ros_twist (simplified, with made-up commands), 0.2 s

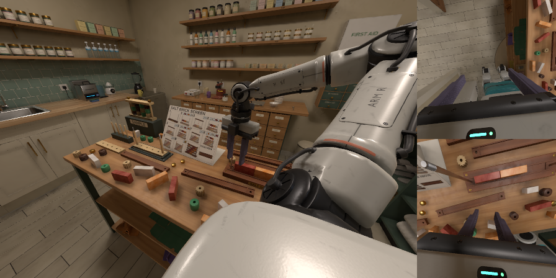R 221 -537 184, 0 0 -100, -94 33 0, 47. L 363 85 492, 0 0 -100, 0 -100 0, 128. Base. Head -63 29. Camera 111 -81 522, 40 -78 -48, -89 -45 0

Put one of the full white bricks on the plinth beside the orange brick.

right_twist: {linear: {x: 0.023, y: 0.112, z: -0.008}, angular: {x: -0.02, y: -0.01, z: 1.20}}
right_gripper: {position: 0.047}
left_twist: {linear: {x: 0.000, y: 0.000, z: 0.000}, angular: {x: 0.00, y: 0.00, z: 0.00}}
left_gripper: {position: 0.128}
cmd_vel: {linear: {x: 0.000, y: 0.000}, angular: {z: 0.00}}
head: {pan: 0.00, tilt: 0.00}
